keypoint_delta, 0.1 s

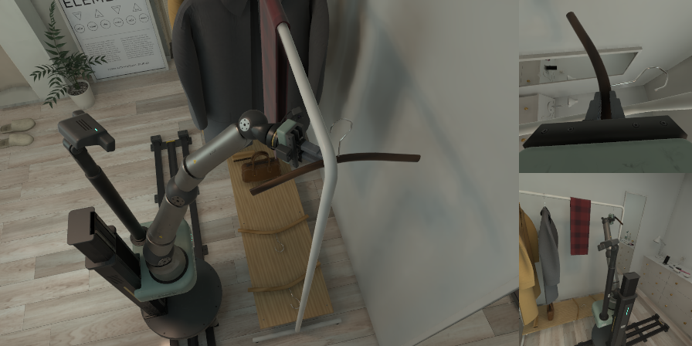R 123 758 504, 76 -18 -63, -13 -98 13, 15. Base. Camera 2085, -3 85 53, 100 4 0

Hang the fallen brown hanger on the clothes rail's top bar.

R501480500497486503501515499 B500500500
